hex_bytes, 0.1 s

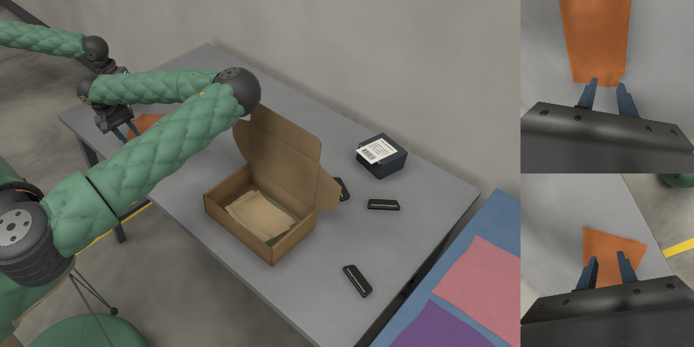R -417 950 1090, 33 94 9, -87 34 -35, 35. L -467 953 1291, 37 93 -10, -89 38 24, 35. Base. Camera 1052, 0 72 70, 100 -1 0

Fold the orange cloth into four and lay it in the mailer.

8177967EB7A07FA74DAB281F7E97D57AD7EB883AAB800800800
